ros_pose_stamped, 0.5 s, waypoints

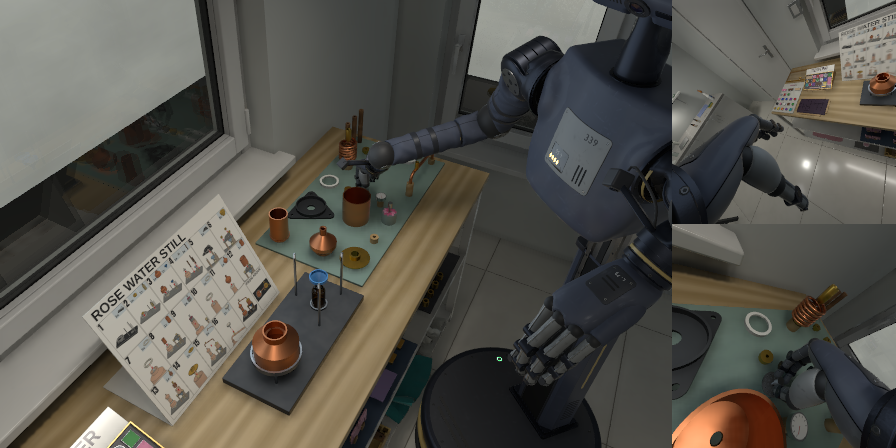R 282 -570 39, 0 0 -100, -13 -99 0, 6, tips 15 35 125, 24 57 125, 6 55 125, -10 40 66, -21 39 59. L 410 351 521, 0 0 -100, -100 0 0, 96, tips 15 12 123, 21 -106 124, 4 -106 125, -13 -107 122, -28 -104 102. Base. Camera 810 645 1077, -26 -70 -66, -94 33 2
right_pose: {position: {x: 0.2816, y: -0.5704, z: 0.0388}, orientation: {x: 0.998, y: -0.064, z: -0.001, w: 0.001}}
right_gripper: {position: 0.0062}
right_thumb: {thumb_x: 0.0149, thumb_y: 0.0349, thumb_z: 0.1245}
right_index: {index_x: 0.0237, index_y: 0.0572, index_z: 0.1251}
right_middle: {middle_x: 0.0063, middle_y: 0.0551, middle_z: 0.1253}
right_ring: {ring_x: -0.0097, ring_y: 0.0402, ring_z: 0.0657}
right_little: {little_x: -0.0214, little_y: 0.0391, little_z: 0.0593}
left_pose: {position: {x: 0.4103, y: 0.3509, z: 0.5208}, orientation: {x: 0.708, y: -0.706, z: 0.000, w: 0.002}}
left_gripper: {position: 0.0960}
left_thumb: {thumb_x: 0.0150, thumb_y: 0.0120, thumb_z: 0.1231}
left_index: {index_x: 0.0211, index_y: -0.1057, index_z: 0.1242}
left_middle: {middle_x: 0.0040, middle_y: -0.1062, middle_z: 0.1253}
left_ring: {ring_x: -0.0125, ring_y: -0.1069, ring_z: 0.1215}
left_little: {little_x: -0.0281, little_y: -0.1044, little_z: 0.1022}
base: {forward: 0.0000, left: 0.0000, turn_left: 0.000}

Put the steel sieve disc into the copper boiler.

right_pose: {position: {x: 0.2823, y: -0.5684, z: 0.0677}, orientation: {x: 0.999, y: -0.043, z: -0.001, w: 0.001}}
right_gripper: {position: 0.0000}
right_thumb: {thumb_x: 0.0161, thumb_y: 0.0463, thumb_z: 0.1214}
right_index: {index_x: 0.0229, index_y: 0.0524, index_z: 0.1233}
right_middle: {middle_x: 0.0054, middle_y: 0.0490, middle_z: 0.1232}
right_ring: {ring_x: -0.0096, ring_y: 0.0401, ring_z: 0.0604}
right_little: {little_x: -0.0200, little_y: 0.0391, little_z: 0.0552}
left_pose: {position: {x: 0.4104, y: 0.3510, z: 0.5208}, orientation: {x: 0.708, y: -0.706, z: 0.000, w: 0.002}}
